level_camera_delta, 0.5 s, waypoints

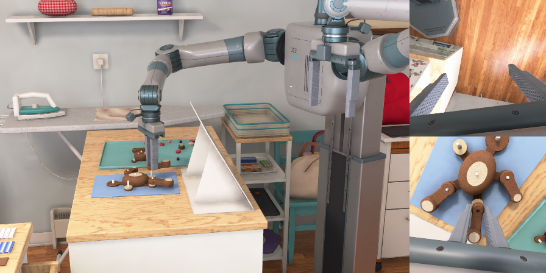R -193 679 1912, 0 100 0, -51 0 86, 26. L 320 338 1390, 0 100 0, 48 0 -87, 128. Base. Camera 736, 0 29 96, 100 1 0

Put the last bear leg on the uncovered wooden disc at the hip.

R500524500500500500499 L500500500 B500500500
